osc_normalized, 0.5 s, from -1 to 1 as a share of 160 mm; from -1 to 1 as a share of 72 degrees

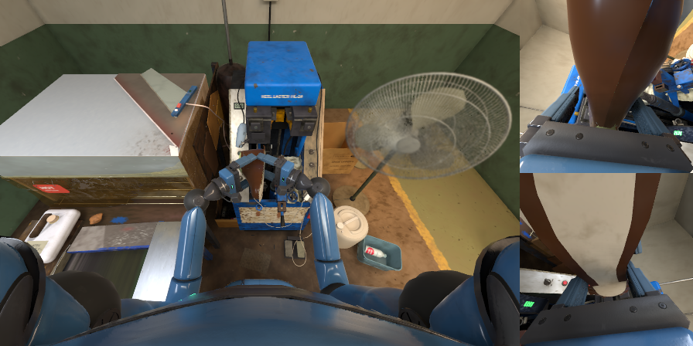R 533 -4 1103, 53 84 -9, 17 0 99, 66. L 510 27 1107, 65 -76 -11, -19 -2 -98, 94. Head 0 54. Camera 103 0 1645, 58 0 -81, 0 -100 0

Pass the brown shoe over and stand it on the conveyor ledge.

[0.000, 0.000, 0.000, 0.000, 0.000, 0.000, -0.21, 0.008, -0.007, -0.005, 0.000, 0.000, 0.000, -0.14, 0.000, 0.000]
